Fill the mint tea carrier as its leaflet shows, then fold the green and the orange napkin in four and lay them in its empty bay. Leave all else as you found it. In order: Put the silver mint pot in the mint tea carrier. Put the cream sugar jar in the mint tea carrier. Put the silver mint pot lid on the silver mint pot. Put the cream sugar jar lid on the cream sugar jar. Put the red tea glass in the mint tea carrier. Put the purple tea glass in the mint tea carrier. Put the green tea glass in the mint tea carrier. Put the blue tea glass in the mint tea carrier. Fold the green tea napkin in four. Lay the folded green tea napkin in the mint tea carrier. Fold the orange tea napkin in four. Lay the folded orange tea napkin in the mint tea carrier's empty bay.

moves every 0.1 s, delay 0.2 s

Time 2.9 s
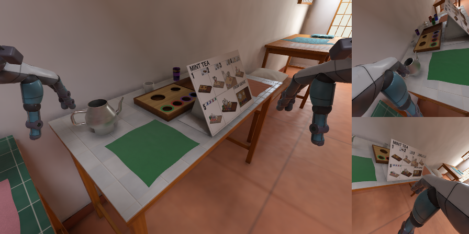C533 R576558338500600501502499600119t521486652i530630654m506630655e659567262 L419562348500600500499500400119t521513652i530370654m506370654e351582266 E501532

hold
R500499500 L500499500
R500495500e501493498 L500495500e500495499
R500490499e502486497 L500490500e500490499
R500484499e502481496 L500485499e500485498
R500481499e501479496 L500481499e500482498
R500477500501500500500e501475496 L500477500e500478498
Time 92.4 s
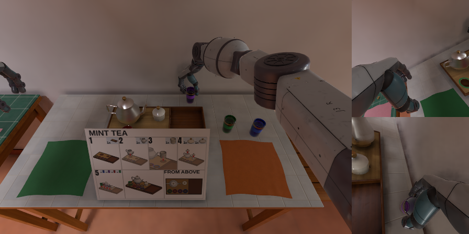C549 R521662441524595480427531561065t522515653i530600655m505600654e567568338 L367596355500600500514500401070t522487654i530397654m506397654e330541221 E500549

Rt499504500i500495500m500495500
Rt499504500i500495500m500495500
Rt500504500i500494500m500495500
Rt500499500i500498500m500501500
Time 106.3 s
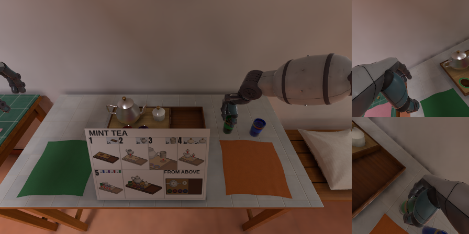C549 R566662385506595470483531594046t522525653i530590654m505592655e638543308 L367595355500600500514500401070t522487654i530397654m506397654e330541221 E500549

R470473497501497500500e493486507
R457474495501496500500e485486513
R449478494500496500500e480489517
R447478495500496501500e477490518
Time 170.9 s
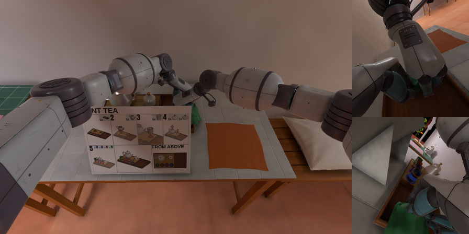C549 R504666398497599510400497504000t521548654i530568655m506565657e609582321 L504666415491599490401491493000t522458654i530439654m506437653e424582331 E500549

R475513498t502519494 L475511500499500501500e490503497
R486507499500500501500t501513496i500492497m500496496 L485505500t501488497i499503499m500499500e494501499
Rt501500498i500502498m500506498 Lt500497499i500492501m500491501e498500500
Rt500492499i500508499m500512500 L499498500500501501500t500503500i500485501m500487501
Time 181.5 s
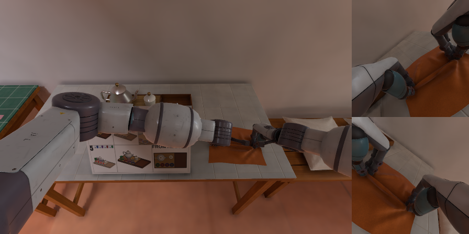C549 R595676362501600500496500600000t520552653i531562655m506559654e666570260 L550676366501600500482500402000t521451654i530433656m506437655e434591330 E500549

R500490500 L500490501
R500482499 L500482501
R500478499 L499478499e498487505
R500478499 L500479498
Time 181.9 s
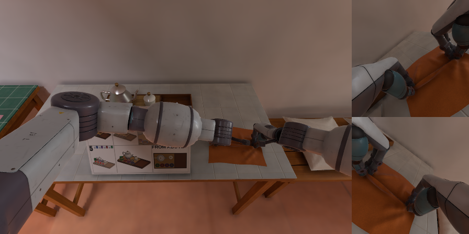C549 R595673361501600500496500600000t520552653i531562655m506559654e667568257 L550673365501600500482500402000t521451654i529433656m506437655e432590330 E500549

R500487500 L500487500
Rt501500500i499502500m500505501
R500502500
hold
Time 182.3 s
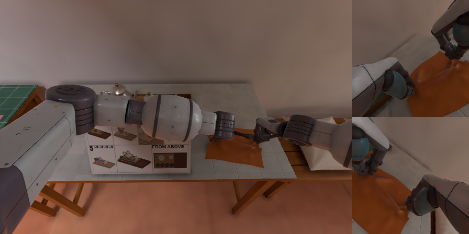C549 R595666361501600500496500600000t520552653i531563655m506559654e668565257 L550666366501600500482500402000t521451654i529433656m506437655e432586331 E500549

Rt501501500i500498499m500502500
hold
L501501498
Rt501502499 L501502499
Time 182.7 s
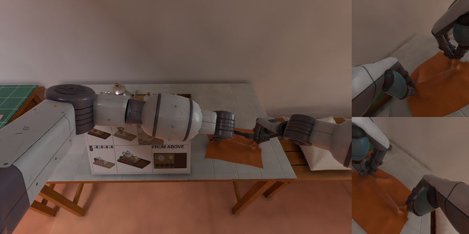C549 R595666361501600500496500600000t520551653i530565655m506564654e668565256 L550666366501600500482500402000t521451654i529433656m506437655e432586331 E500549

hold
hold
R500501499
Rm500499500
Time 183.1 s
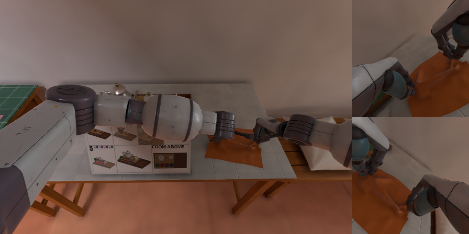C549 R595666361501600500496500600000t520552653i530565655m506564654e668565256 L550666365500600500482500402000t521451654i529433656m506437655e432586331 E500549

hold
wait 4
Ri500499499
Rt501501499
hold
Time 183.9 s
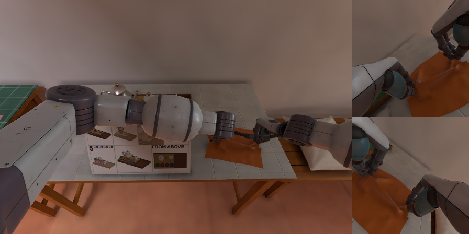C549 R595666361501600500496500600000t520552653i530565655m506564654e668565256 L550666365501600500482500402000t521451654i529433656m506437655e432586331 E500549

Rt501502499i500498499
R500501500
R497505499500501501500t501497500i500503500m500505500
R495509498500503501500t501488501i500511501m500513501
R494511498500505501500t501484501i500516501m500518501
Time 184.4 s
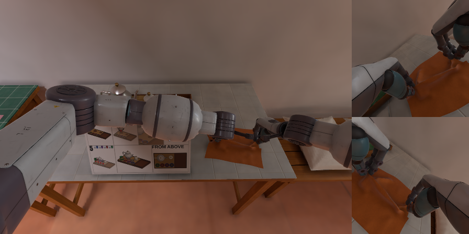C549 R595666361501600500496500600000t520551652i531565654m506563654e668566256 L550666365501600500482500402000t521451654i529433656m506437655e432586331 E500549

R494509499500505500500t500497500i500502500m500501500
R496506499500503500500t500501500i499499500m500498500
Rt500499500i499500500m500499500
Rt500494500i499507499m500507499 L500500499
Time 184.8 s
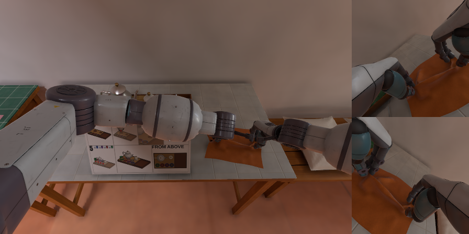C549 R592670360500600500502500600011t521542653i530574655m506573655e667569258 L550666365501600500482500402000t521451654i529433656m506437655e432586331 E500549

Rt500490500i500510499m500510499
R500500500t500489500i500511500m500511500
Rt501489500i500511500m500511500
Rt501489500i500510500m500511500
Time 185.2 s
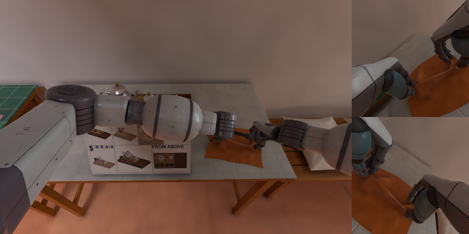C549 R592670360500600500502500600030t521533653i530584654m506583654e666569258 L550666365501600500482500402000t521451654i529433656m506437655e432587331 E500549

hold
Rt500496500
hold
hold
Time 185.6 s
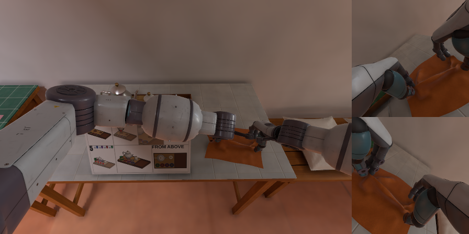C549 R592670360500600500502500600051t522523653i530593654m506594654e666569258 L550666365501600500482500402000t521451654i529433656m506437655e432587331 E500549

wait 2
R500504500
R500510501
R500514501
R500514501
R500511500
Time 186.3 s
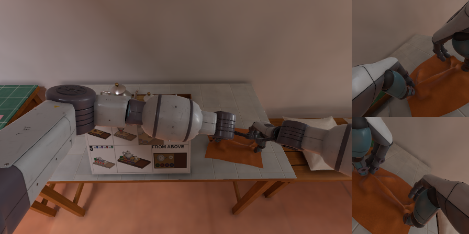C549 R592673360500600500502500600051t522522653i530593654m506594654e666571259 L550666365501600500482500402000t521451654i529433656m506437655e432587331 E500549

R500507499
R501506499
Ri500501501
R501505499
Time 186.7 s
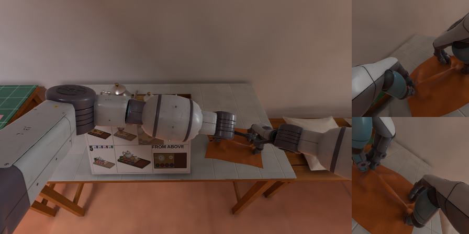C549 R592676361500600500502500600051t521523653i530593654m506594654e665572260 L550666365501600500482500402000t521451654i529433656m506437655e432587331 E500549

R501505499500501499500
Rt500504500i500498500m500497500
Rt500505500i500495500m500496500
R501504499m500496500
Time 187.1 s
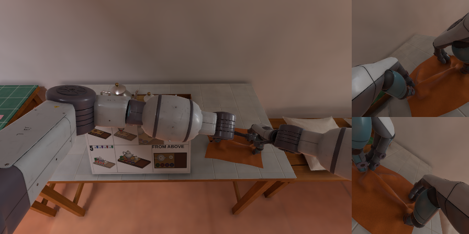C549 R592676361500600501503499600050t521523653i530593655m506594654e665572259 L550666365501600500482500402000t521451654i529433656m506437655e432587331 E500549

R501504500t500505500i500495500m500496500
Ri500495500m500496500
Rt500505500i500495500m500496500
Rt500505500i500495500m500496500
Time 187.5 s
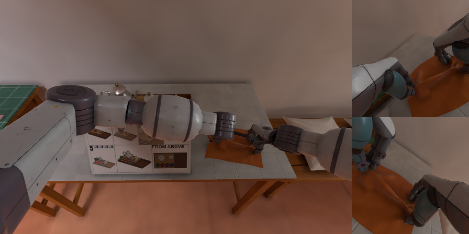C549 R592676361500600501503499600044t521525653i530589655m506589654e665572259 L550666365501600500482500402000t521451654i529433656m506437655e432587331 E500549

Rt500506500i500495500m500496500
R501503500t500506500i500495500m500496500
R501504500t500507499i500495500m500496500
Rt500507499i500495500m500496500
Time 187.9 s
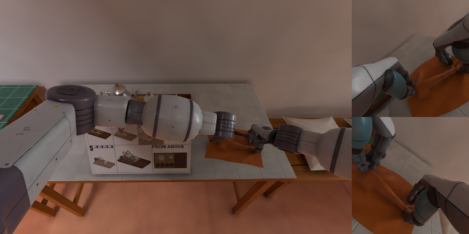C549 R592676360500600500503500600036t521527654i529584655m506584654e665572260 L550666365501600500482500402000t521451654i529433656m506437655e432587331 E500549

Rt500507499i500495500m500496500
Rt500504500i500495500m500496500
Rt500503500i500495500m500496500
Rt500503500i500495500m500496500
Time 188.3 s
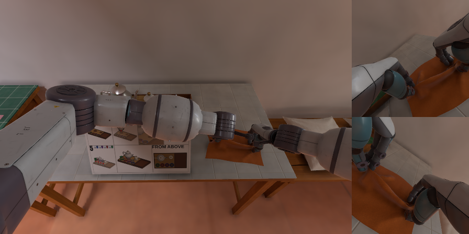C549 R592676361500600501503499600024t521534653i529578655m506579654e665572259 L550666365501600500482500402000t521451654i529433656m506437655e432587331 E500549

Rt500504500i500495500m500496500
R501505499t500504500i500495500m500496500
Rt500505500i500495500m500496500
R501504500t500506500i500495500m500496500
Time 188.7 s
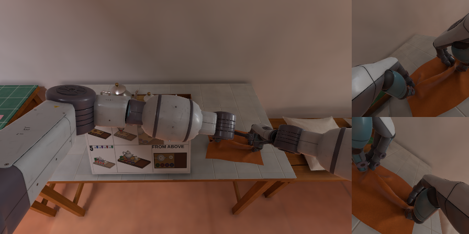C549 R592676361500600501503499600016t521536653i529572655m506574654e665572259 L550666365501600500482500402000t521451654i529433656m506437655e432587331 E500549

Rt500506500i500495500m500496500
Rt500507500i500495500m500496500
Rt500508499i500494499m500496500
Rt500510499m500495500
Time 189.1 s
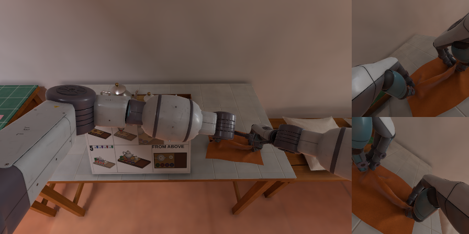C549 R592676360500600500503500600009t521538654i529566655m506569654e665572260 L550666365501600500482500402000t521451654i529433656m506437655e432587331 E500549

Rt500511499m500495500
R501504500m500495500
R501504500500501499500t500512499
Rt501508498i500499500m500499499
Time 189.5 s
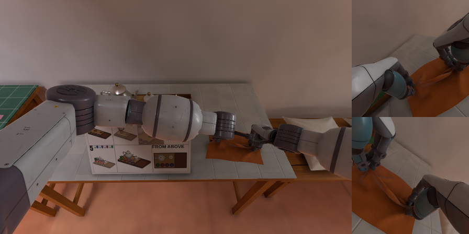C549 R592676360500600500503500600001t521542655i529562654m506564655e666572260 L550666365501600500482500402000t521451654i529433656m506437655e432587331 E500549

R501505501t501514496i500495498m500497498
Rt502520494i500490497m500495498
R500504500500500500500t502523493i500488496m500494498
hold
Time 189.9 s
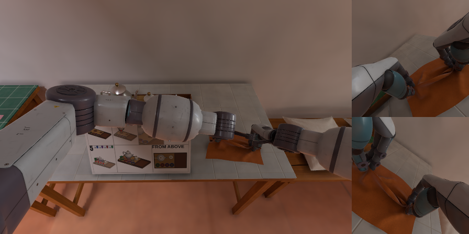C549 R592676360501600499504501600000t521543655i530563655m506562654e665572260 L550666365501600500482500402000t521451654i529433656m506437655e432587331 E500549

hold
R501504501500500499500m501494497
hold
R501504500
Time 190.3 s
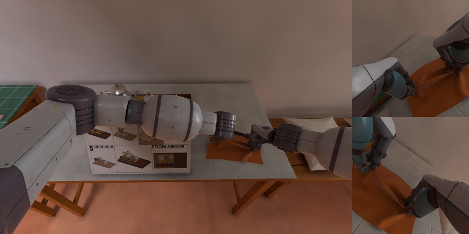C549 R592676360501600498504502600000t520544655i531562655m506562655e665572260 L550666365501600500482500402000t521451654i529433656m506437655e432587331 E500549

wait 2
R501501500
R501497500
R500490500
R500484500
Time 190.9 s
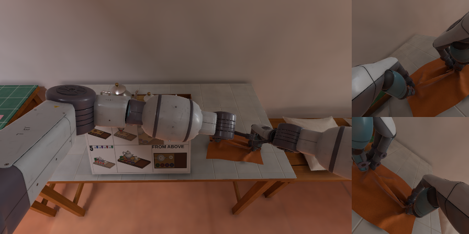C549 R592675360502600498504502600000t521544655i531562655m506562655e665572260 L550666365501600500482500402000t521451654i529433656m506437655e432587331 E500549

R500481500
R500481500
R499488500
hold
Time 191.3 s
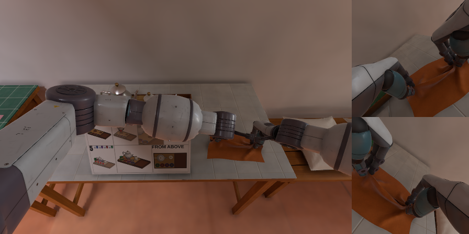C549 R592668360502600499504501600000t520544655i531562655m506562655e667569258 L550666365501600500482500402000t521451654i529433656m506437655e432586331 E500549

hold
hold
R501498498 L500498498
R501488490498498501500 L500489489498499500500
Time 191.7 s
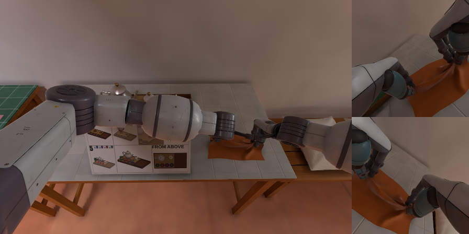C549 R592667360502600499504501600000t520544655i531562655m506562655e667569258 L550666365501600500482500402000t521451654i529433656m506437655e432586331 E500549

R501476481497495501500 L500477478497499501500e498491503
R502466473497493501500 L500468469496498501500e499487505
R502463467496492501500 L501465462495498501500e501488504
R502467461494493502500 L501469457494498501500e503492503
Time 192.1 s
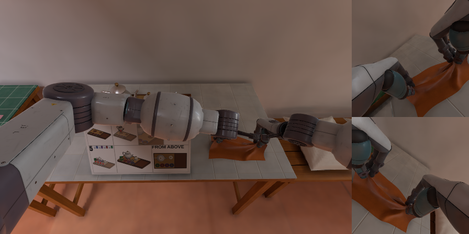C549 R592660354501600496499504600000t520544655i531562655m506562655e669565254 L550660359500600497483497401000t521451654i529433656m506437655e431585331 E500549

R502474458493494502500 L501475455493498501500e505496502
R501485454493496501500 L501486452493498501500e507503501
R501492452493497500500 L501492450493498501500e509508499
R501496450493498500500 L501496448493499501500e511511498
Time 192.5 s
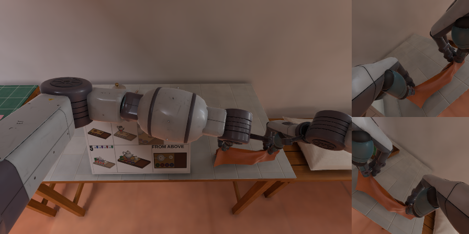C549 R593647335500599488489512599000t520544655i531562655m506562655e674552238 L551647338501599488487488402000t521451654i529433656m506437655e432582333 E500549

R501499451493499501500 L500498450494499501500e512512497
R500510458493499501500 L500507454494499501500e511516495
R500523469494499500500 L501517462494499501500e509519492
R500534487496499500500 L500531479495499501500e504520491
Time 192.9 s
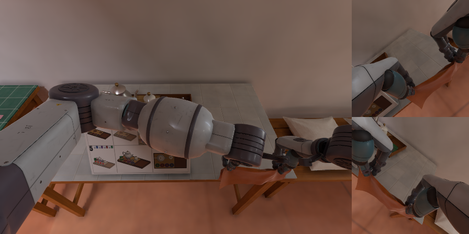C549 R594647315500598480487520597000t520544655i531562655m506562655e675545227 L551647317501598480489480403000t521451654i529433656m506437655e436587332 E500549

R500537506 L500538499e498518492
R500532525498500500500 L500535522e493510495
R499523538 L499525537499500500500e491501498
R499517545 L499518546e490496500
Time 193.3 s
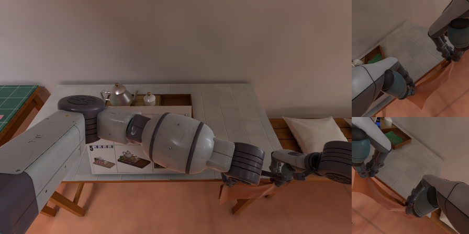C549 R594661315500597476486524596000t520544655i531562655m506562655e674551234 L551661314500597476490476403000t521451654i529433656m506437655e436594328 E500549

R499516544 L499517546e492497501
R500514543501500500500 L499514546e495496501
R500511543 L500511545e496496501
R500510542 L500510545e498496501
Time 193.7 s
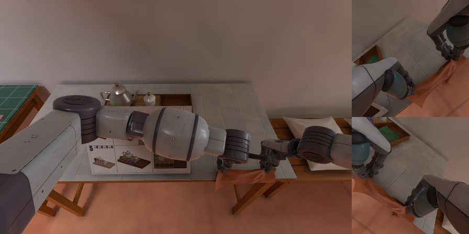C549 R593668334500597475486525596000t520544655i531562655m506562655e671560247 L551668333499597475490475404000t521451654i529433656m506437655e434593328 E500549

R500511540 L499512543e500498502
R500509534 L499509537e501497502
R500506526i498490496 L499506528i500514495
R500503514t502515495i498496498m500499498 L500502516t501488496i500509497m500502498
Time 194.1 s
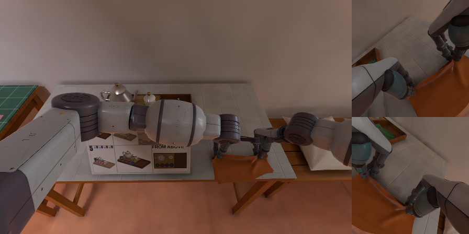C549 R593672350500597475486525596000t520544655i531562655m506562655e667567259 L550673350499597474490475404000t521451654i529433656m506437655e434591329 E500549

Rt501504497i499507500m500508499 Lt501500498i500498498m500493499
Rt501495499i500513501m500514500 Lt500509499i499492499m500489499
Rt501492499i500511499m500513500 Lt500511500i500487500m500487500
Ri500510499 Li500491500
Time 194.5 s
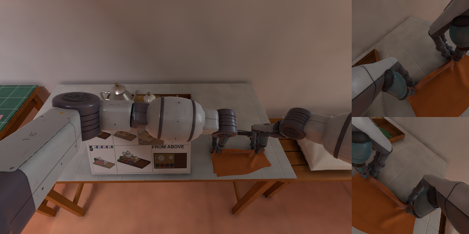C549 R593673354500597476486524596002t521547653i530568655m506569654e666568262 L550673355500597475490475404000t522452653i530431655m506432654e434591329 E500549

Rt500497500i500504499 Lt500504500i500497499
Li500501499m500499500
Rt500498500i500502500m500502500
R500499500m500502500 L500499500t500502500i500498500m500498500
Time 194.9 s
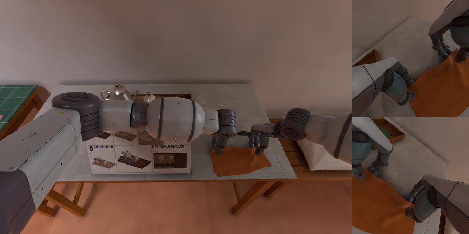C549 R593673354500597476486524596018t521539653i530577654m506577654e666568261 L550673355500597475490475404018t522461653i530423654m506423654e434591329 E500549

R500497502 L500498501
R500495504 L500496504
R500493505 L500493505
R500490506 L500489506
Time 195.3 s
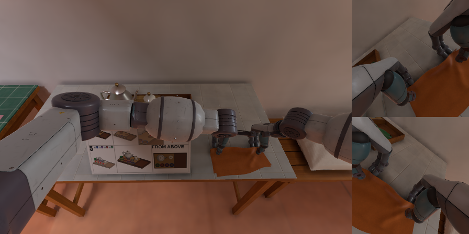C549 R593672355500597476486524596021t521537653i530579654m506579654e666568262 L550672356500597475490476404021t522463653i530421654m506421654e434591330 E500549

R500485506t500497500i500502500m500503500 L500484507t500502500i500498500m500498500
R499476505t500494500i500506500m500506500e502489501 L500477506t500506500i500495500m500495500e498486505
R499471504t500491500i500509500m500509500 L500472504t500509500i500491500m500492500e498483506
R500478503t500490500i500511500m500510500 L500478502t500511500i500490500m500490500
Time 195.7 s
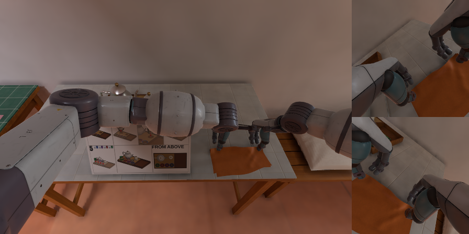C549 R593666357500597476486524596027t521534653i530581654m506582654e666565262 L550666358500597475490476404026t521465653i530419654m506419655e434587331 E500549

R500491500t500491500i500509500m500509500 L500490500t500510500i500490500m500490500
R500497500t500494500
hold
hold
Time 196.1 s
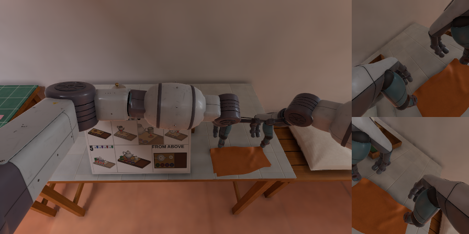C549 R593660358501597476486524596049t521524653i530593654m506593654e667563262 L550660359500597475490476404049t521477653i530407654m505407655e433584332 E500549

hold
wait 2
L500499500
R500500501 L500499501
hold
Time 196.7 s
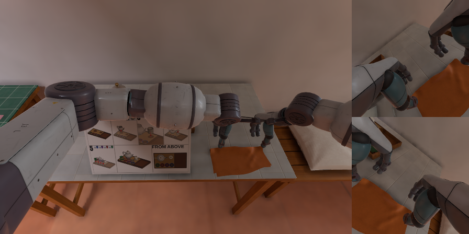C549 R593659358501597476486524596050t521523653i530593654m506593654e667563262 L550660359500597475490476404051t521478653i530406654m505406655e433584332 E500549

hold
hold
R500500500500496501500t500496500i500503500m500504500 L500500497501504500500t500503500i500497500m500497500
R500500500501492502500t500494500i500506500m500506500 L500500494502508499500t500506500i500494500m500494500
